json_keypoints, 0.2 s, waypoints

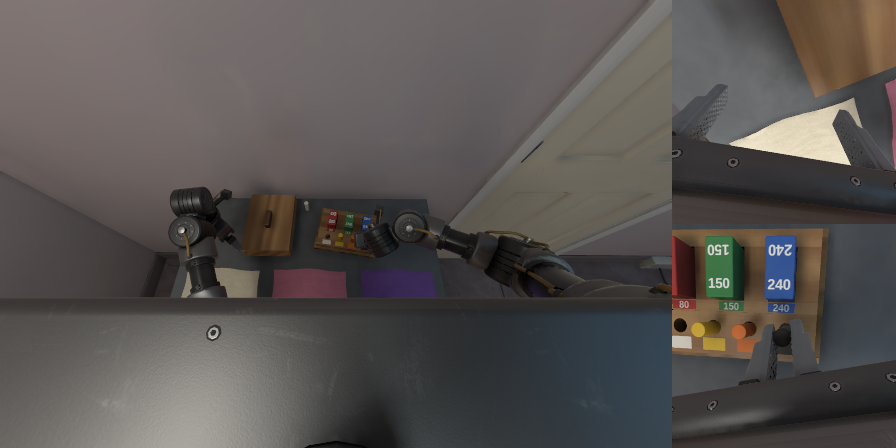R 442 -107 870, 42 3 -91, 8 -100 0, 15. L 429 355 910, 0 0 -100, -63 -78 0, 110. Base. Head 0 63. Camera 113 0 1621, 45 0 -89, 0 -100 0
{"right": {"points": [391.3, -110.8, 979.4, 440.2, -89.5, 870.4, 443.1, -124.4, 870.5]}, "left": {"points": [429.1, 354.3, 1030.4, 388.4, 304.2, 910.2, 470.0, 405.4, 910.7]}, "base": [0.0, 0.0, 0.000], "head": [0.001, 1.099]}

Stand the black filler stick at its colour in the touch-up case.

{"right": {"points": [391.9, -110.0, 973.1, 441.0, -91.1, 864.3, 443.5, -120.6, 864.3]}, "left": {"points": [429.3, 354.2, 1030.3, 388.6, 304.1, 910.0, 470.2, 405.3, 910.5]}}
